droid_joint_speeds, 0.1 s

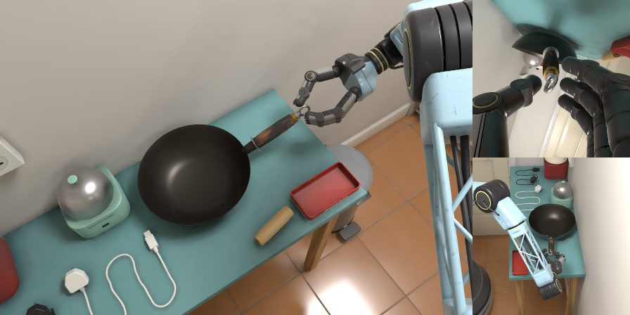R joints 0 65 -16 73 63 103 104, 755 104 133, -39 86 -35, -84 -48 -26, 25, tips 0 -26 176, 30 22 178, 0 22 178, -30 22 178. Torso joints 498. Base. Camera 189 244 894, 50 5 -86, -3 -100 -7

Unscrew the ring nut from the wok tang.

[-0.12, 0.04, -0.21, 0.01, 0.14, 0.11, 1.51, 0.91, 0.000, 0.000, 0.000, 0.000, -0.009, 0.005, 0.000, -0.010, 0.005, 0.000, -0.010, 0.005, -0.001, 0.000, 0.000, 0.00]
